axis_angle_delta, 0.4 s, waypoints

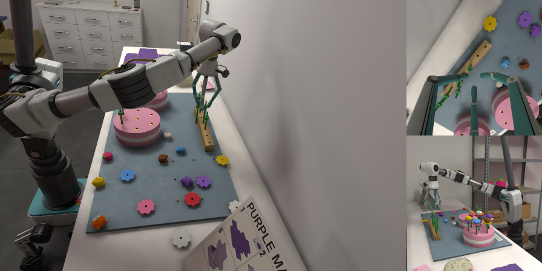R 697 -53 171, -1 0 -100, -98 -18 1, 32, tips 0 -23 200, 19 12 200, -19 11 199. Base. Camera 505 -844 652, 20 76 -62, 98 -17 11

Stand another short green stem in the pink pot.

position: 2.2 -0.4 -1.1; rotation: -0.19 -0.96 0.20 0.7; gripper: 3.2; thumb: 0.0 0.0 0.0; index: 0.0 0.0 0.0; middle: 0.1 -0.1 0.0
base: 0.0 0.0 0.0
